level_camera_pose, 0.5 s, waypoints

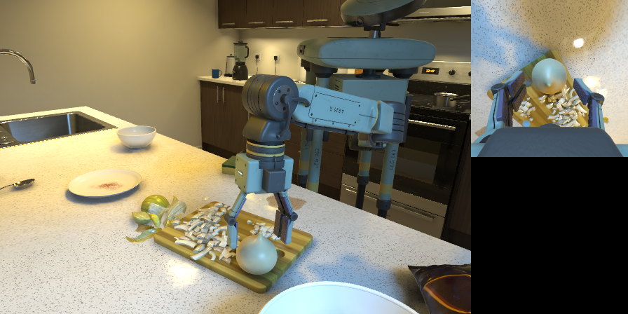R 42 332 527, -5 100 -7, -92 -8 -38, 86. Camera 411, 0 33 94, 100 -1 0
R511583382495600493408492462086

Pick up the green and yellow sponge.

R511571398495599486404491474086
